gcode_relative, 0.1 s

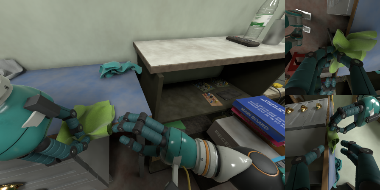R 315 43 837, 31 95 -3, 7 1 100, 41, tips 0 -30 145, 12 29 147, -12 29 147. L 297 135 842, 23 -16 -96, 94 27 18, 0, tips 0 9 145, 12 -3 146, -12 -3 147. Base. Head 0 40. Camera 193 0 1053, 77 0 -64, 0 -100 0

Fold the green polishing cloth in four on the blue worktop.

T1 G91 G1 X1.4 Y4.1 Z-0.1 A0.0 B0.0 C0.0 S41.2
